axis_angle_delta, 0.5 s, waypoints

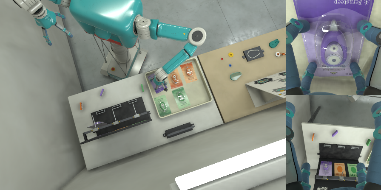R 332 -69 497, 0 0 -100, 0 100 0, 126, tips 0 -73 123, 72 0 123, 0 72 123, -72 0 123. L 270 472 20, 2 0 -100, 100 9 1, 89, tips 0 51 123, 51 0 123, 0 -51 123, -51 0 123. Base. Camera 567 465 1201, -14 -5 -99, -37 93 0

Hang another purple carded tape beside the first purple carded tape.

right position: 0.0 -0.1 -0.1; rotation: 0.75 0.51 -0.42 0.3
left position: 0.0 0.0 -0.1; rotation: -0.04 -0.06 1.00 0.7; gripper: 4.6; thumb: 0.0 -2.3 -0.2; index: -2.7 0.0 -0.4; middle: 0.0 2.7 -0.4; ring: 2.7 0.0 -0.4
base: 0.0 0.0 0.0
